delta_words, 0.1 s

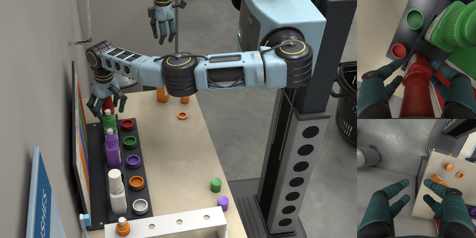R -55 789 1357, -1 100 0, 44 0 -90, 28, tips 19 -22 131, 19 22 131, -19 22 131, -19 -22 131. L -230 901 1070, 0 100 0, -75 0 -66, 58, tips 19 37 131, 19 -37 131, -19 -37 131, -19 37 131. Base. Camera 1789, 0 66 75, 100 0 0

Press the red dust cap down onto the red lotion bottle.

R left 2 down 1 tipaway 0i500500500m500500500r500499500 L right 2 down 15 near 1 tipaway 0 open 1t500500500i500500500m500500500r500500500 B500500500
